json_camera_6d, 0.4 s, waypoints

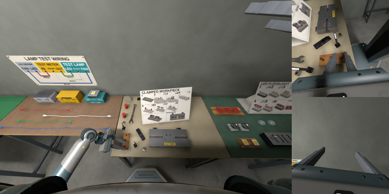R 370 -252 307, -27 -67 69, 92 4 39, 128. L -153 347 695, 66 51 56, 0 74 -67, 32. Base. Head 0 48. Camera 793, 0 -67 -74
{"right": {"position": [0.370, -0.252, 0.307], "rotation": [0.288, -0.744, -0.603, 0.919, 0.037, 0.393], "gripper": 0.128}, "left": {"position": [-0.153, 0.347, 0.695], "rotation": [0.755, -0.438, -0.488, -0.004, 0.740, -0.672], "gripper": 0.032}, "base": [0.000, 0.000, 0.000], "head": [-0.003, 0.838]}

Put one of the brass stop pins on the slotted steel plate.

{"right": {"position": [0.370, -0.252, 0.307], "rotation": [0.287, -0.744, -0.604, 0.919, 0.036, 0.393], "gripper": 0.128}, "left": {"position": [-0.154, 0.347, 0.696], "rotation": [0.754, -0.438, -0.489, -0.004, 0.741, -0.671], "gripper": 0.005}, "base": [0.000, 0.000, 0.000], "head": [-0.003, 0.838]}
